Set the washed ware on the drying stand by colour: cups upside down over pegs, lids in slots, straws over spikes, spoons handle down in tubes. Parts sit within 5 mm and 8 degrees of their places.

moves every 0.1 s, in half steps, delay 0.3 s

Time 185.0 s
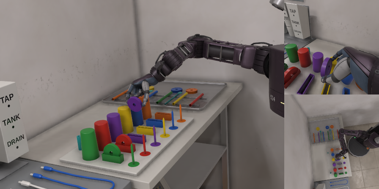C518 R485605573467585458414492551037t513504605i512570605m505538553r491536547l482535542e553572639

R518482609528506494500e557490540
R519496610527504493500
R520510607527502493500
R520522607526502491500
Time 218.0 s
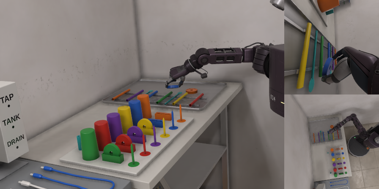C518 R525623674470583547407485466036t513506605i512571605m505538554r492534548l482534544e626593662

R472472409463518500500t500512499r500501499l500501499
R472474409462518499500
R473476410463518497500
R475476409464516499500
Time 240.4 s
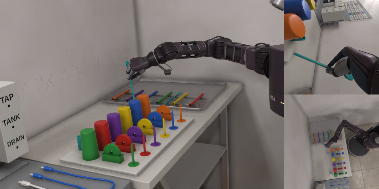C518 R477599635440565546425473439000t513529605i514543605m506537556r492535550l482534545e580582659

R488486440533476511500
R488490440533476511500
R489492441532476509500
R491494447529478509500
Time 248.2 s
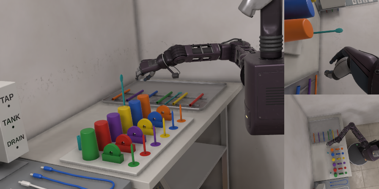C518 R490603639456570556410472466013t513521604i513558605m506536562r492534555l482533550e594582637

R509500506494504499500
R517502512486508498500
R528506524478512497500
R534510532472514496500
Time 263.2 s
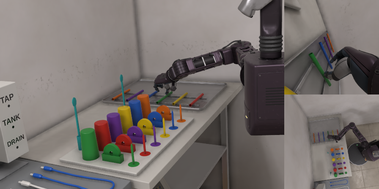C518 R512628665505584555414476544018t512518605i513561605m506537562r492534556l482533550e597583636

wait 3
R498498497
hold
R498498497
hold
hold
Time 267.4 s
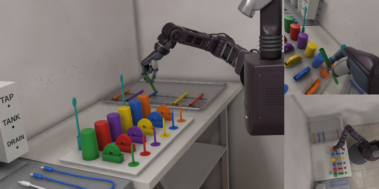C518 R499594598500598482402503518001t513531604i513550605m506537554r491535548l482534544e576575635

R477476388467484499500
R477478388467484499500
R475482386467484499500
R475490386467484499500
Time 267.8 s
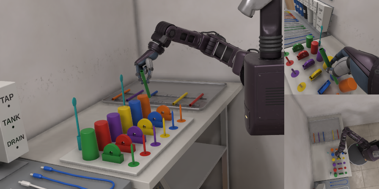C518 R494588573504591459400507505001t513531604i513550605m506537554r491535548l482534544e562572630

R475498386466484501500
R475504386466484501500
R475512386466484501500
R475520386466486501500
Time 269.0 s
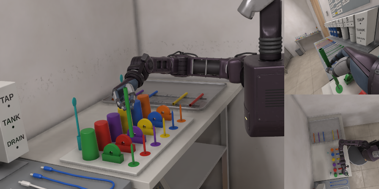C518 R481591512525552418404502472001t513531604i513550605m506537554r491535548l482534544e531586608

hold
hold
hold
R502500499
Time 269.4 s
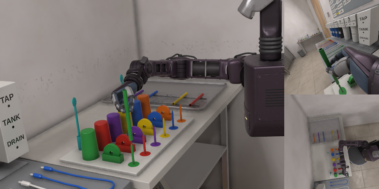C518 R481592510525550417404501471001t513531604i513550605m506537554r491535548l482534544e530587607

hold
R504502499
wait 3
R500510497500500503500
R503520498
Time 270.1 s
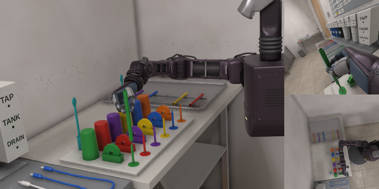C518 R481593511525550417404501471001t513531604i513550605m506537554r491535548l482534544e530587608

R503530498500500503500
R503536498
R500546497
R500552497
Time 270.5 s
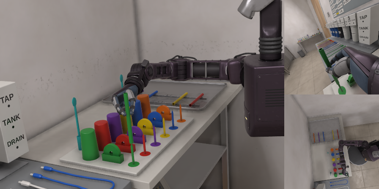C518 R481595511525550417404500471001t513531604i513550605m506537554r491535548l482534544e530589608

R502556499
R502552499
R502542499
R503532498
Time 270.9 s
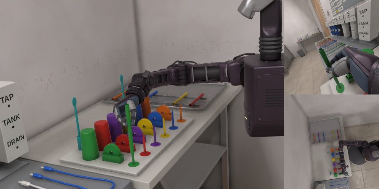C518 R481606511524550417404499471001t513531604i513550605m506537554r491535548l482534544e531595608

R503516498
hold
hold
R500500497500502500500t500505499i501494498
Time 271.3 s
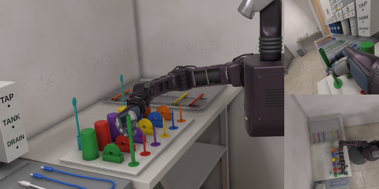C518 R481613511524550417404499471001t513531604i513550605m506537554r491535548l482534544e532599608

Rt500502500i500498500
Rt500499500i500501500
R501498502t500497500i500503500
R499494518503500500500t500495500i500505500e510488513
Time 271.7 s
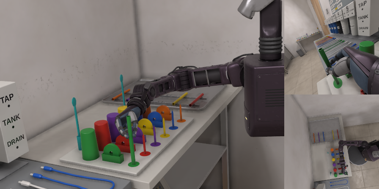C518 R481613511524550417404499472001t513530605i513550605m506537554r491535548l482534544e532599608

R498490541504500499500t500489500i500510500m500500504r500499502l500500501e522486526
R512486566512504499500t500491500i500507500r501498503e535470544
R531486582519508499500m499500505r501498503l500499505
R546484593526512498500t500498500m499500505r500498503
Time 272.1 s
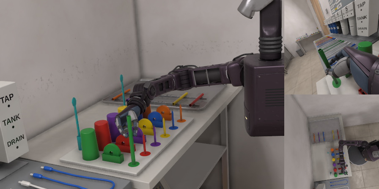C518 R481612513524551417404499472007t513526605i513555605m506537554r491535548l482534544e533599609

R553484598530514497500r500500502
R555488598532514496500r500500502
R557490597531514495500l501500501
R556494596529514496500r500500502
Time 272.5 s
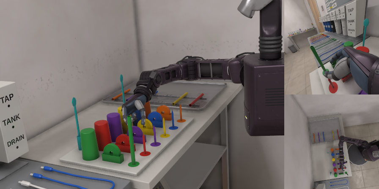C518 R487610530519561423402504479018t512518605i513561605m505537561r492533552l482533549e542592619

R555498598532514496500
R555502598532512496500
R555504598532512496500r500501501
R554506597532514496500
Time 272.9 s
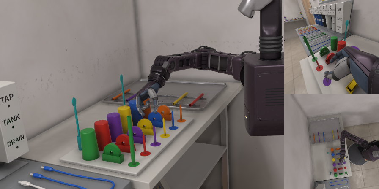C518 R497609550513575435401509490018t512518605i513561605m505537562r492533555l482533550e558585629

R554506597532514496500
R554506597532514496500
R554508597531514495500
R554508597531514495500
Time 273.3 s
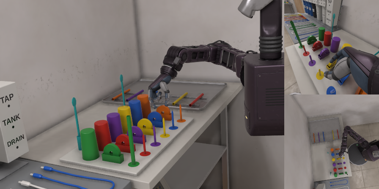C518 R508610571510587452401512502018t512518605i513561605m505537562r492534556l482533550e575582635

R554508597532514496500
R554510597532514496500
R553514595532514496500
R552518593532514496500
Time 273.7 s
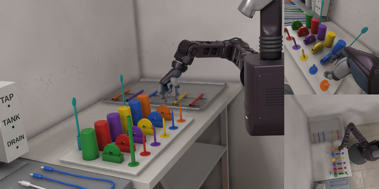C518 R520612594508596472402513516018t512518605i513561605m505537562r492534556l482533550e597581636

R550522595532514496500
R550526595531516495500
R549528593532516496500e564476475
R550534590532514496500e558478474
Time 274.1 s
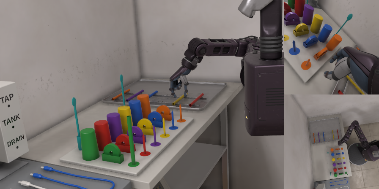C518 R531616614508599493405510528018t512518605i513561605m505537562r492534556l482533550e612580633

R550538590532514496500e554484475
R546540585529514496500
R540538577528514497500
R530530557520510497500
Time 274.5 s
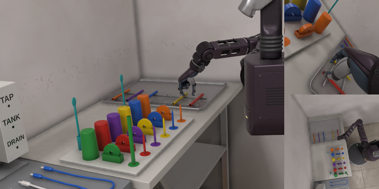C518 R539622631510599510408506538018t512518605i513561605m505537562r492534556l482533550e622577630

R521520539516506498500
R510510520
hold
hold
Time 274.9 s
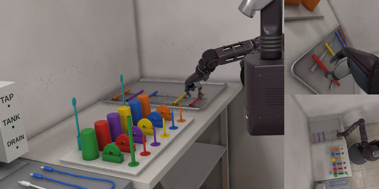C518 R547629646514596526411501546018t512518605i513561605m505537562r492534556l482533550e629575626

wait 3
R496498498
R495498496
hold
hold
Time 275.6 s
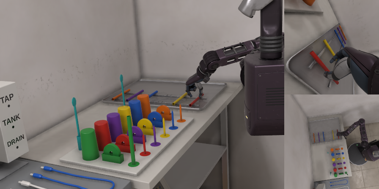C518 R548629647514595527411500546018t512518605i513561605m505537562r492534556l482533550e629575626

hold
R500512500t500506500i499495500
R502524499
R502526499t500506500i500495500
R499522498t500505500i500494500
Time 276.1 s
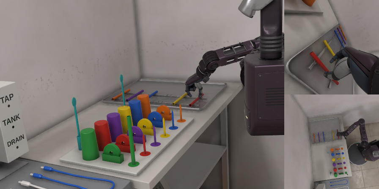C518 R547629647514595527411500546018t512518605i513561605m505537562r492534556l482533550e628575626

R499514498t500505500i501494500
R499508498502502499500t500505500i501494500
Rt500505500i501494500
Rt500505500i500494500
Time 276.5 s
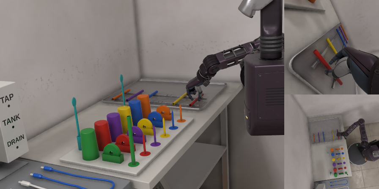C518 R548634647514595527411500546007t513526605i513554606m505537562r492534556l482533550e628575627

Rt500504498i500495498r500500499
R499500498t501508497i501492497m500500497r500500497l500500498
hold
Rt501511497i501491497l500500498
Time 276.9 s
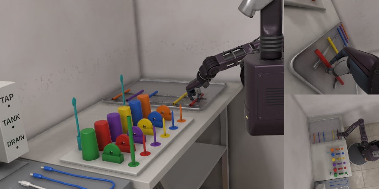C518 R548635647515595528412500547002t512529605i513550607m505537562r492534556l482533550e627575627

Rt501510497m500500497r500500498l500500498
R495490494498498501500r500500498
R492472486494498502500
R483454468487496502500m500500497r500500498l500501498e504500499
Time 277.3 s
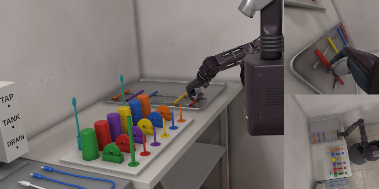C518 R548635647515595528412500547001t512530605i513549606m505537559r492534553l482533547e627575627

R474444445476494505500e497506502
R464440427470492507500
R458438419466492508500r500501499l500501499
R456440413464490509500
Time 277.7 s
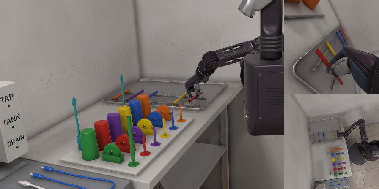C518 R545627641512597520411502545001t512530605i513549606m505537555r492534550l482534545e627576627

R456444411463490507500
R455448409463490507500m500500499r499501499
R452452409463492507500
R452458409464492509500
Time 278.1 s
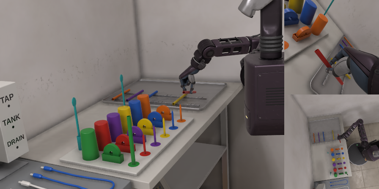C518 R538617626507600500408506539001t512530605i513549606m505537555r492535549l482535544e624576629

R453460406464490509500
R454462405464490509500
R451464404463490507500
R451466404463490507500
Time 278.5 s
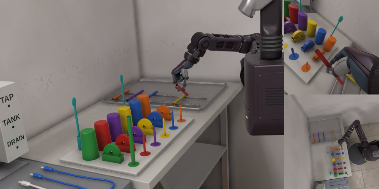C518 R527607605502596473405510530001t512530605i513549606m505537554r491535549l482535544e610578634

R451466404463490510500
R451466404463492510500
R452466401464492509500
R452470401464490509500e425504496
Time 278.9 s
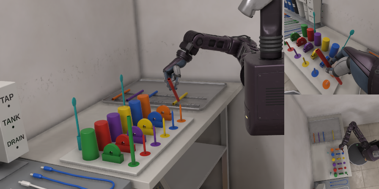C518 R519600588500588453403511522001t512530605i513549606m505537554r491535549l482535544e600579636

R452474401464490509500e428506494
R452480401462490509500e426510490
R451488400463492510500e421516484
R448494397463492510500e417522479
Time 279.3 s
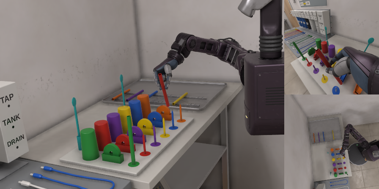C518 R509593568499574433401510513001t512530605i513549606m505537554r491535549l482535544e584581636

R448502397463492510500e414530472
R451508400464490509500
R454514407466492508500
R463514423473494507500
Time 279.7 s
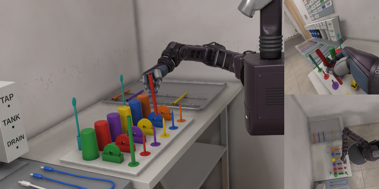C518 R498590545500552414400506503001t512530605i513549606m505537554r491535549l482535544e563585632

R473512443479496505500
R484508465488498504500
R492504483494500502500
hold
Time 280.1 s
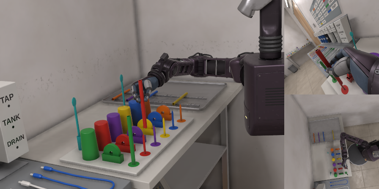C518 R491592530503536407400502498001t512530605i513549606m505537554r491535549l482535544e552591626

hold
hold
hold
hold
R502500499
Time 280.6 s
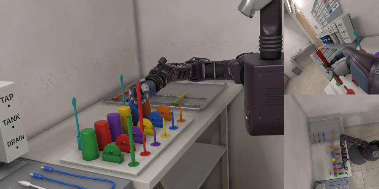C518 R490593527503532405400501497001t512530605i513549606m505537554r491535549l482535544e549595623

hold
R503500498
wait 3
R502500499503500500500
R502498499506500501500
R502498499507500500500
R503498498507500500500
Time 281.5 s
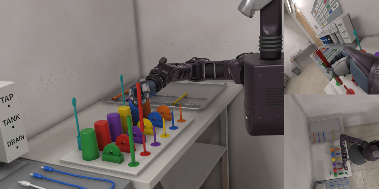C518 R490593527503532405400501497001t512530605i513549606m505537554r491535549l482535544e549595623

hold
R503498498503500500500
hold
R500500497
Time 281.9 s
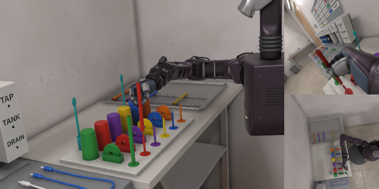C518 R490593527503536407400501497001t512530605i513549606m505537554r491535549l482535544e548594623

hold
R499506498
R500516497
R500528497
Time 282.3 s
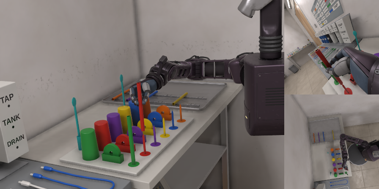C518 R490593527503537407400501497001t512530605i513549606m505537554r491535549l482535544e548594623

R500536497
R502542499
R502550499
R502554499
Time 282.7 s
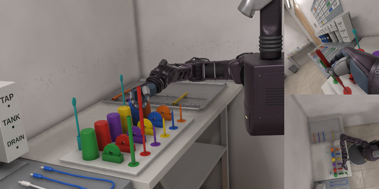C518 R490597527503537407400501497001t512530605i513549606m505537554r491535549l482535544e549595623

R500552497
R500546497
R500536497e506510501
R502524499e504502502
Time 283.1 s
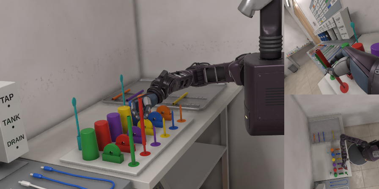C518 R490606528503536407400501497001t512530605i513549606m505537554r491535549l482535544e550601623

Re503500500
hold
hold
R500500497
